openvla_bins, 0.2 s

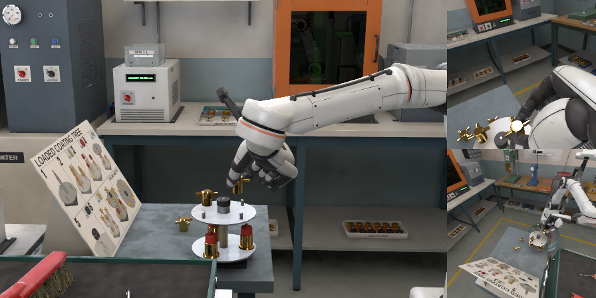R 37 67 1211, -46 59 66, 72 -18 67, 7, tips 22 46 176, 23 85 178, 10 63 89, -14 60 80, -31 59 73. Base. Camera 588, 0 -97 -26

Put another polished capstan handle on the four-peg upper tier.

133 142 125 128 133 128 0 128 128 128 128 128 128 128 128 128 128 128 128 128 128 128 128 128 128
